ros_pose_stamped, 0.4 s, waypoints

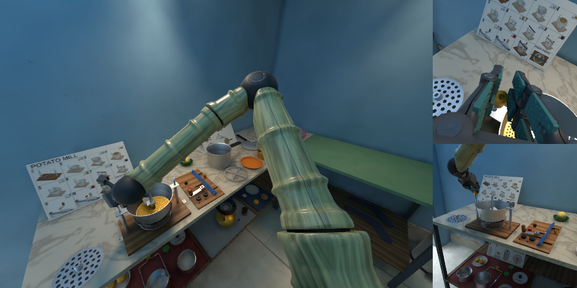R 694 90 237, 73 37 -58, 45 -89 0, 18. Camera 129 -47 674, 77 -46 -45, -51 -86 0
pose: {position: {x: 0.6941, y: 0.0903, z: 0.2372}, orientation: {x: -0.864, y: -0.208, z: -0.447, w: 0.107}}
gripper: {position: 0.0182}

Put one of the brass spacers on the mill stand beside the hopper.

pose: {position: {x: 0.6941, y: 0.0905, z: 0.2252}, orientation: {x: -0.863, y: -0.215, z: -0.444, w: 0.110}}
gripper: {position: 0.0005}
